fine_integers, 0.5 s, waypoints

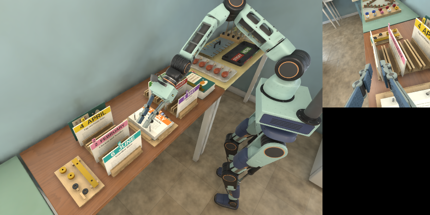R 554 381 164, 29 73 -62, 93 -37 0, 24. Base. Camera 317 851 744, 24 -68 -69, -94 -35 2
55411,38150,16367,-20277,-13813,-9903,2400,0,0,0

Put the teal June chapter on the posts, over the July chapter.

56494,40714,12658,-20338,-13731,-9926,2400,-10,-2,0
